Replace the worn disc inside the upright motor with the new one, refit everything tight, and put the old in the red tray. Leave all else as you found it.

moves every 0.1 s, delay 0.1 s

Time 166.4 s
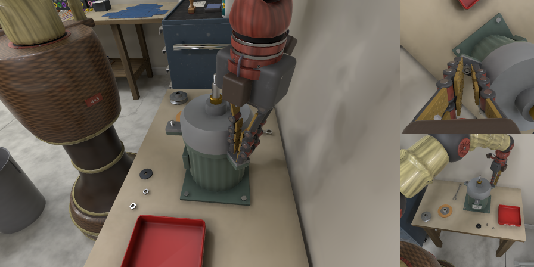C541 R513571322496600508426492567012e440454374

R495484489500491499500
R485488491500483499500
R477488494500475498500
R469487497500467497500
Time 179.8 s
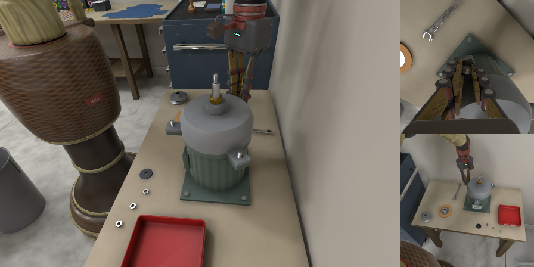C541 R519574366495600493560497420017e444439402

R498499500
R498497500499513499500
R498493500498536497500
R499491501497554496500
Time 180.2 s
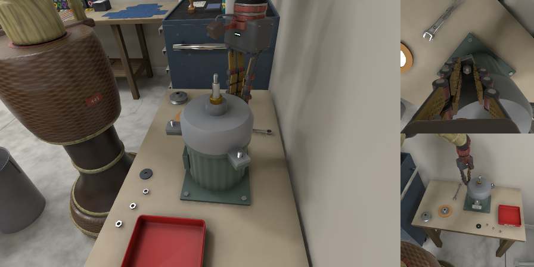C541 R518573366495600493550497414020e444439402

R500493501497560495500
R500497501497560496500
R500499500498560496500
R499499500498560495500
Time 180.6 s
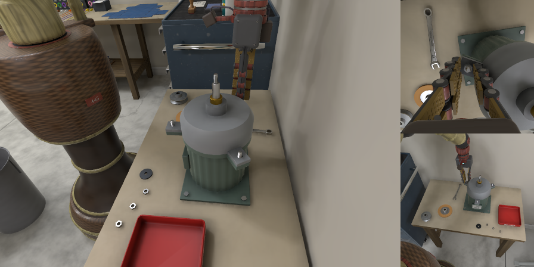C541 R519572367494600493468491406020e444439403

R498498500497560495500
R497497500497560496500
R497498499497561496500
R497501498497561495500
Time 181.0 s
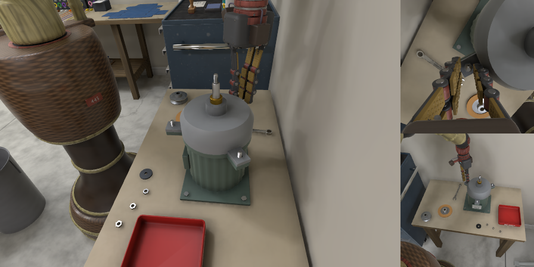C541 R519572367495600493407492464020e444439403

R498504498497560495500
R498505499498547496490
R499502500499524498500
R499499500
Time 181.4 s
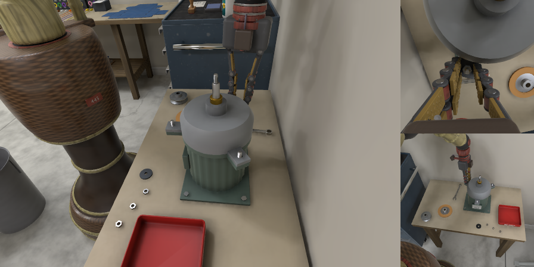C541 R519574366495600493407498537020e444440402

hold
hold
hold
hold
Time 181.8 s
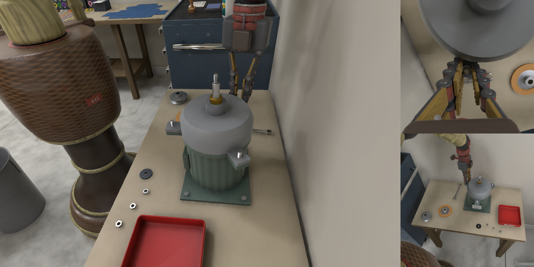C541 R518574366495600493408498538012e444440402

R500498499500500500496
hold
hold
R500498499500487501500
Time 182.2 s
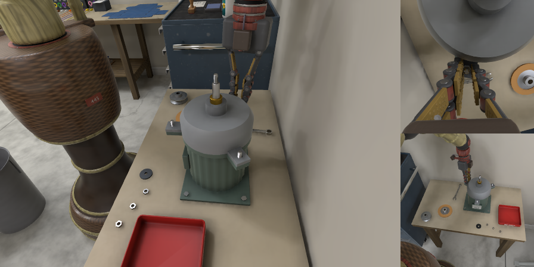C541 R518574366494600493408497539012e444440402

R500498499500464503500
R500498500500446506500
R500498500500440509500
R500498500501439510500
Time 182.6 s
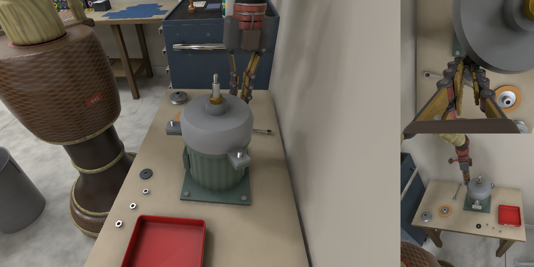C541 R518574366493599490404490475012e445440403

R500498500503439509500
R499498500505439507500
R499498500505439507500
R499499500505440506500
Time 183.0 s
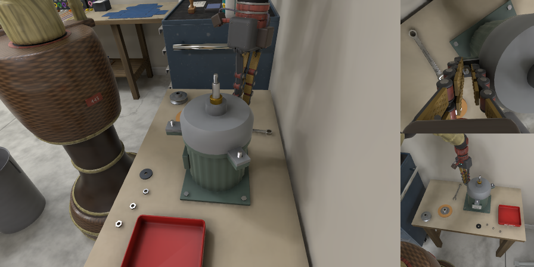C541 R518574366491599489448486416012e446440403

R499499500506441505500
R499499500507442504500
R498499500507441503500
R498499500505451502510
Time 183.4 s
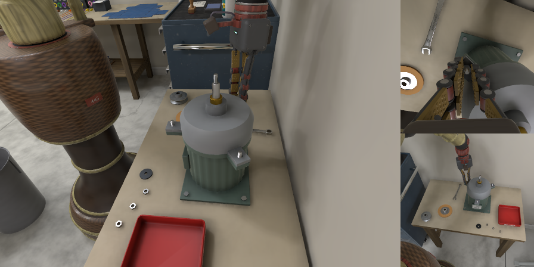C541 R519574366494599491531494405012e445440403

R498499500503474501508
R498499500501492501500
hold
hold
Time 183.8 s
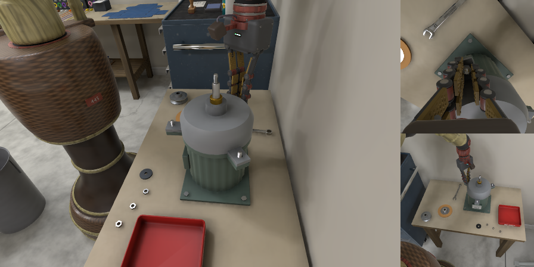C541 R519574366495600493561498421014e444439402

hold
R498497500499511499500
R499493500498534498500
R500491500498552496500
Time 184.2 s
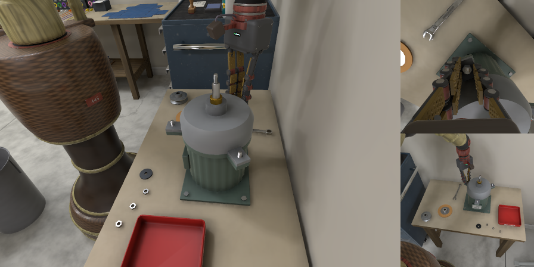C541 R518573366495600493552497414020e444439402

R501493501497559495500
R499497501497560496500
R499498501497561496500
R499498500498561495500
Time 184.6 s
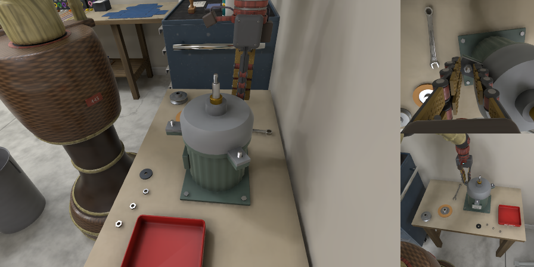C541 R519572367494600493470491405020e444438403

R498498500497560495500
R497498499497560495500
R497499499497560496500
R498500498498560496500
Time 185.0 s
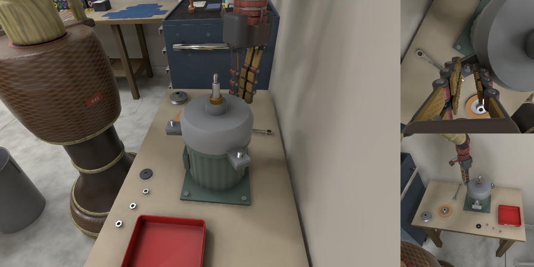C541 R519572366495600493408493463020e444438403

R498504498498560495500
R498505499498550496490
R498503500498527498500
R499499500
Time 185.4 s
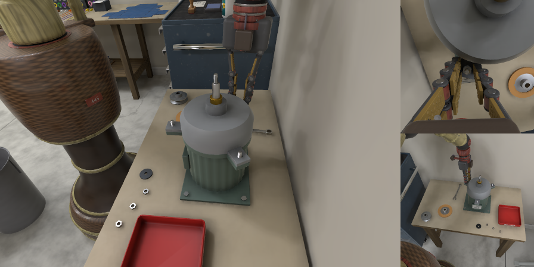C541 R519574366495600493407497537020e444440402

hold
hold
R499498499501500500496
hold
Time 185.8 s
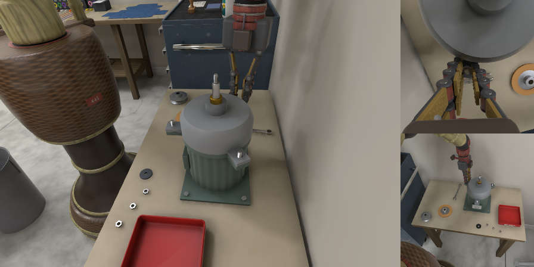C541 R518574366495600493408498539012e444440402

R499498500500500500497
R499498500499489501497
R499498500500466503500
R499498500501448506500
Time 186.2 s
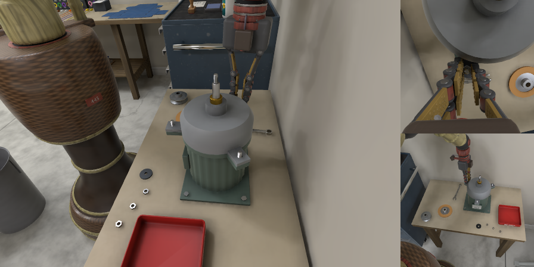C541 R518574366494600492404496528012e444440402

R499498500501441508500
R499498500501440509500
R499498500502440508500
R499498500504440507500
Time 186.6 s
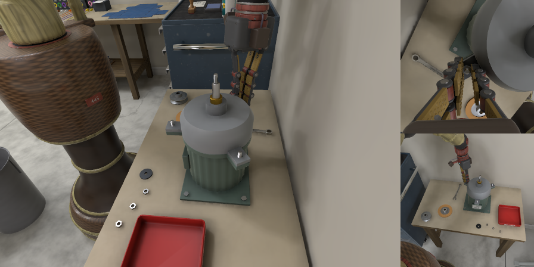C541 R518574366491599488422486438011e446440404

R499498500505440507500
R499498500505440507500
R499499499506441505500
R498499499507442504500
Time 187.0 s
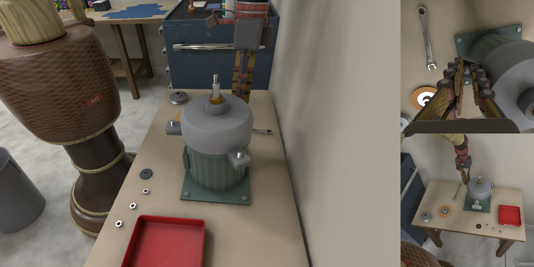C541 R519573366492599489487488402011e446440403

R498499499507441503500
R498499500505449503500
R498499500502471502500
hold
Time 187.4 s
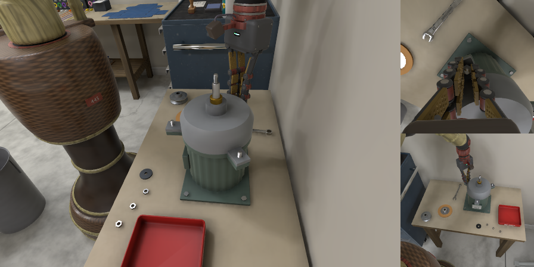C541 R519574366495600493559497419011e445439402

hold
R498499500500500500509
hold
hold
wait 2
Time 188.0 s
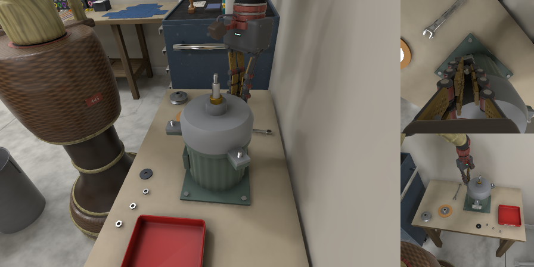C541 R519574366495600493561497421011e445439402

hold
R499498499500502500500
R499495500499520499500
R499492500498543497500
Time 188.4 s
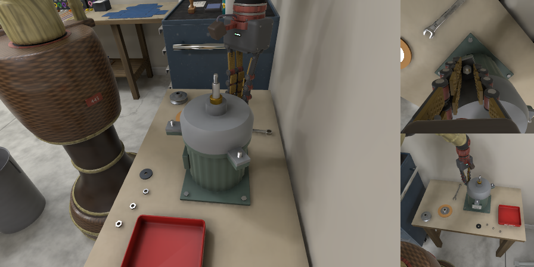C541 R518574366495600493560498420020e445439402

R500492501497556495500
R500495501497560495500
R500497501498560495500
R500498500498560495500
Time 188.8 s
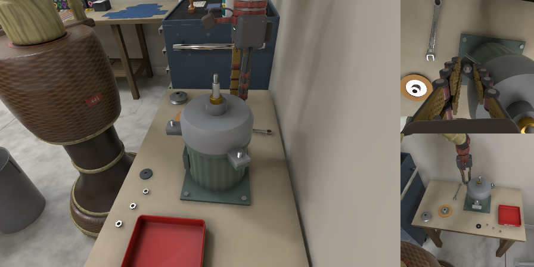C541 R519572367495600493493492401020e444438402

R499498500497560496500
R498498500497560496500
R497498500497560496500
R497498498497561495500
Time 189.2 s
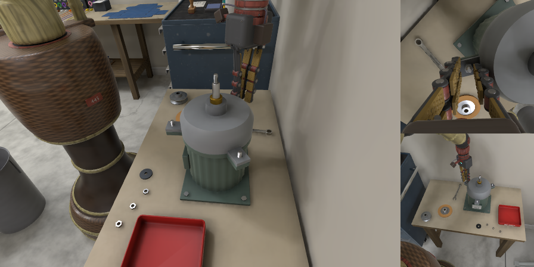C541 R519572367495600493419491441020e444438403

R497501498497561495500
R498505499498559495489
R498505500499540497500
R499501499499517499500
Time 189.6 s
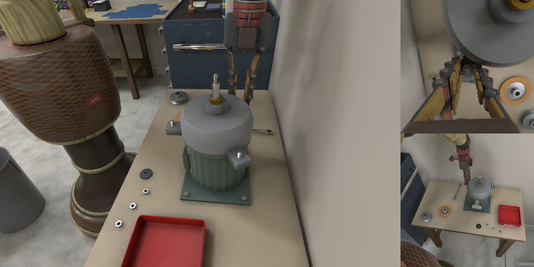C541 R518573366495600493403497524020e444439402

hold
hold
R500498499500500499500
hold
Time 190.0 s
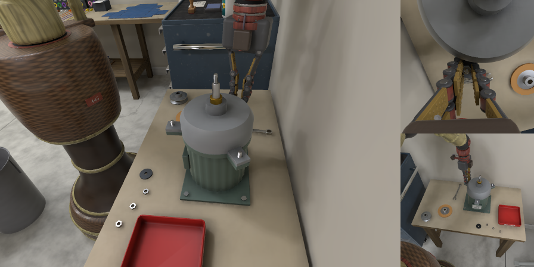C541 R518574366494600493408497539012e444440402

R500498499500500499497
R500498499500498500497
R500498500500480502500
R500498500500457504500
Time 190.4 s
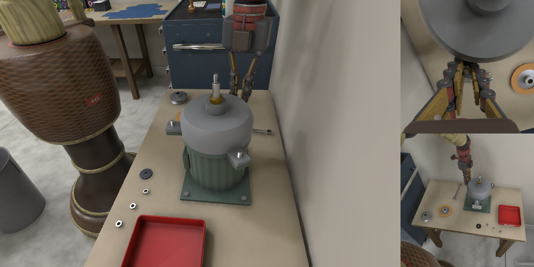C541 R518574366494600493408497538012e444440402

R500498500500443507500
R500497500501439509500
R500498500502439509500
R500498500504439508500
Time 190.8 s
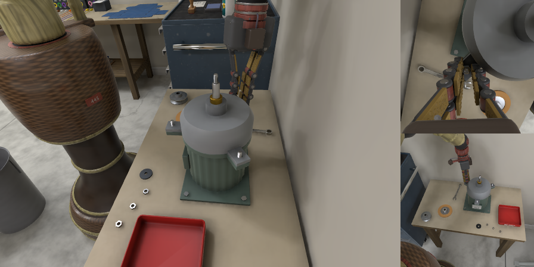C541 R518574366492599489405489470012e446440403

R499498500504439507500
R499498500505439507500
R499498500506440506500
R499498500507442504500
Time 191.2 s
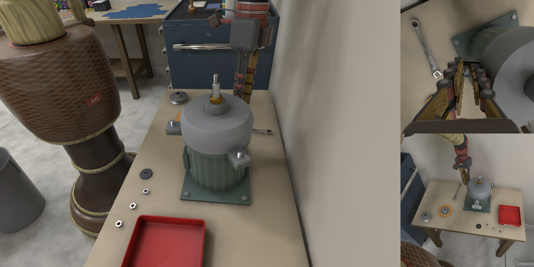C541 R519574366491599488464486408012e446440403

R498498500507442503500
R498498500506442503510
R498499500504457503508
R498499500502480501500
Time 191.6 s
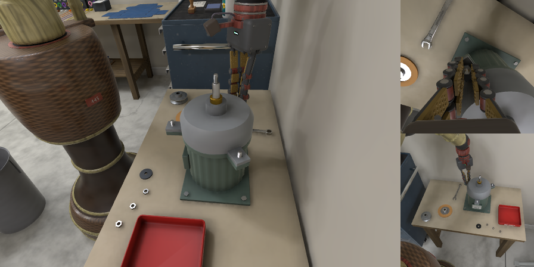C541 R519573366495600492546495411012e445438402

hold
hold
hold
R498498500500501500500
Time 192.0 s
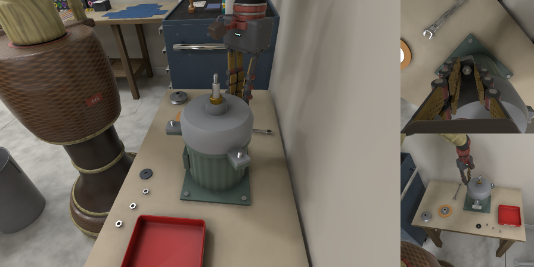C541 R519574366495600493561497421022e445438402

R499495500499517499500
R499492500498541497500
R500492500497556496500
R499495501497560496500
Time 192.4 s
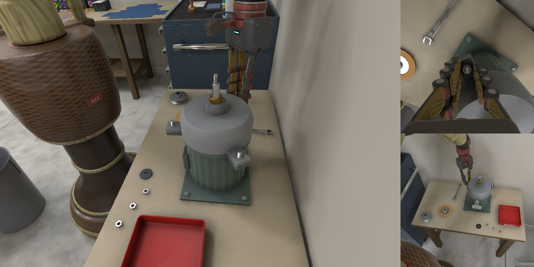C541 R519572366495600493537495407020e444438402

R500497501498560496500
R500498501498560495500
R499498500497560495500
R498498500497560496500
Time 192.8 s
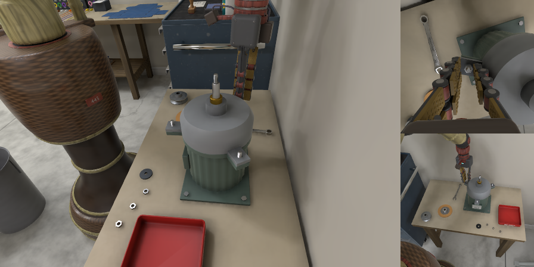C541 R519572367495600493444492417020e444438402

R498498499497560496500
R497498498497560495500
R497501498497560495500
R497504499497560495490
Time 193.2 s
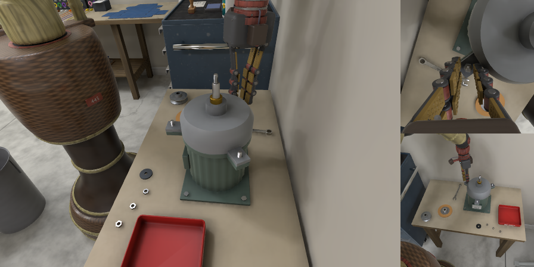C541 R519572366495600493402493479020e444438402

R498505499498543497500
R499502500499520498500
hold
hold
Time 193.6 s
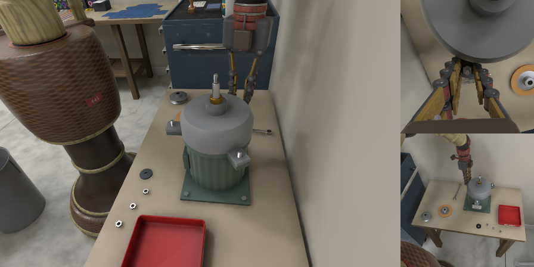C541 R519574366495600493408498538018e444439402

R499497500500499500496
hold
R499497499500500500497
R499497499500499500497
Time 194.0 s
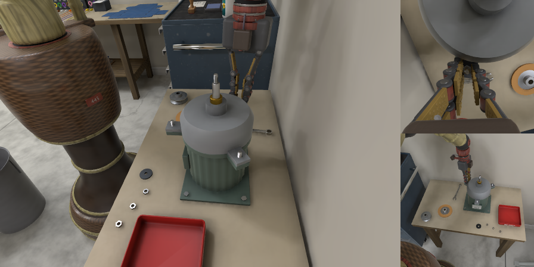C541 R518574366495600493408498538012e444439402

R499497499500483502500
R499497500501460504500
R499497500501444507500
R499497500500440508500
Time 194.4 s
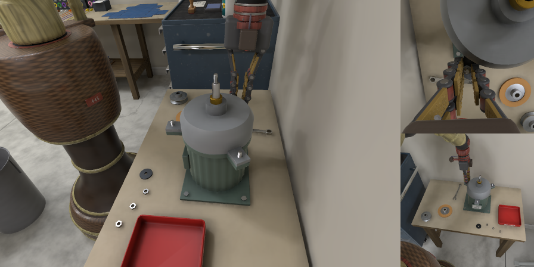C541 R518574366494599492400494503011e445439402

R499497500501440508500
R499497500503440508500
R499497500505440508500
R499497500505440508500
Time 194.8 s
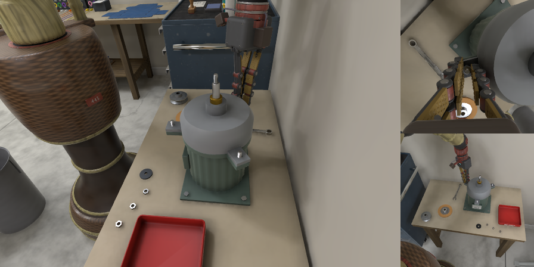C541 R518574366491599488435486426011e446439404

R499498500505441506500
R499498500506442504500
R498498499507442504500
R498498499507441504500
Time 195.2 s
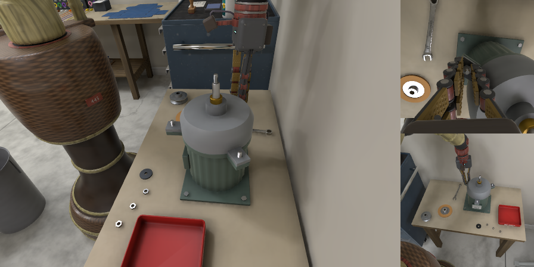C541 R519573366494599490514491401011e446439403

R498498499505455503500
R498498500502478501500
hold
hold
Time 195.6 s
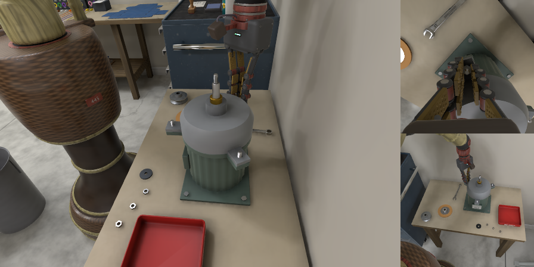C541 R519573366495600493561498421011e445438402

R498498500500500500509
hold
hold
hold
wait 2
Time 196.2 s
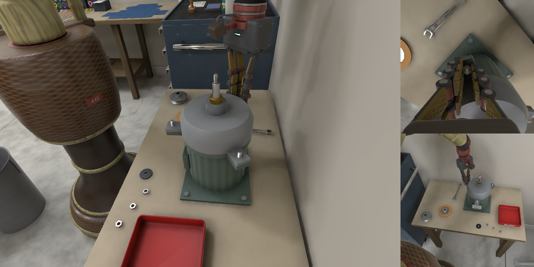C541 R518573366495600493561498421016e445438402

hold
R499496500499515499500
R499492500498539497500
R500491501498555496500
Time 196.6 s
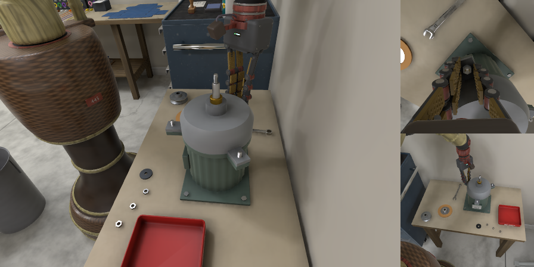C541 R518573366495600493555497417020e445438402

R500494501498560496500
R500498501497560496500
R499499501497560496500
R499498500497560495500
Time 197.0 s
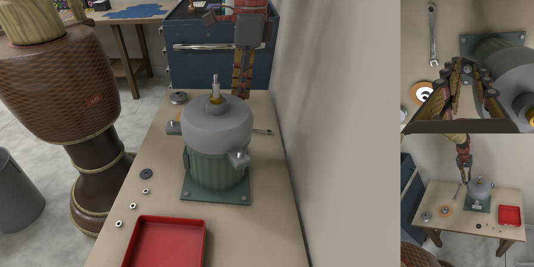C541 R519571366495600493476492403020e444438402

R499497500497560495500
R498498499497560495500
R497498498497560495500
R497500498498561496500
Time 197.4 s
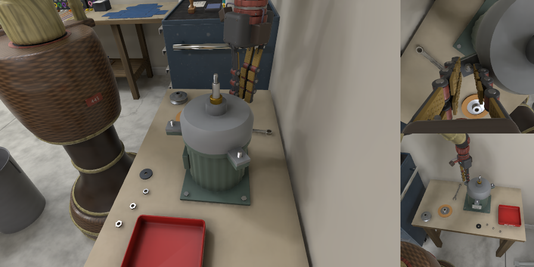C541 R519571367495600493410492456020e444438402

R498504499498560496489
R498505499498545497500
R498502500499522498500
hold
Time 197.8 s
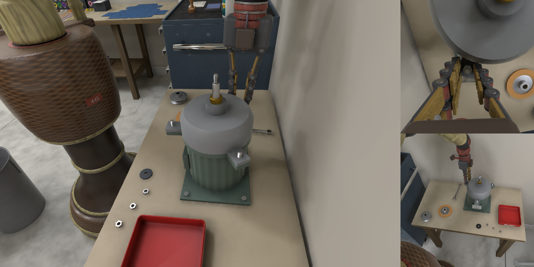C541 R519573366494600493407497537019e444439402

R498498500
hold
hold
R500498499499500500497
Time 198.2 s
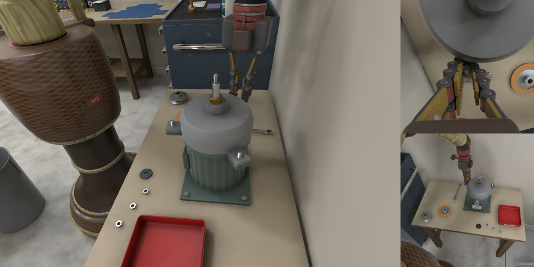C541 R518573366495600494408497539012e444439402

R500498499499500500497
R500498499500485501500
R500497499501461504500
R500497500501445506500
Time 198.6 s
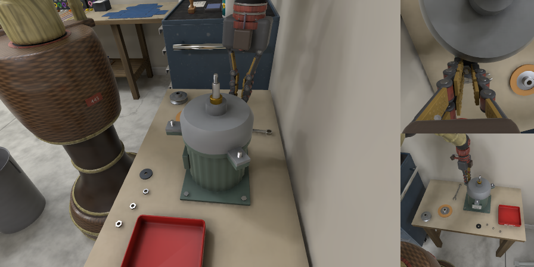C541 R518574366494600493405497532012e445439402

R500497500501440508500
R500497500501439508500
R500497500503439508500
R499497500505439507500
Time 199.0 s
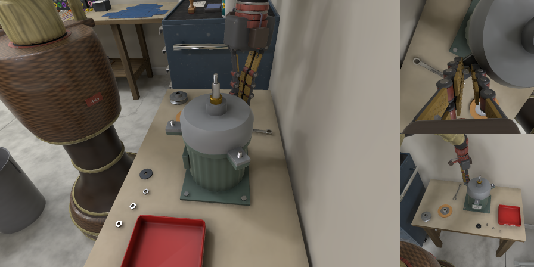C541 R518573366491599489413487453012e446440403

R499497500505439507500
R499497500505440506500
R499498500506442505500
R499498500507442504500
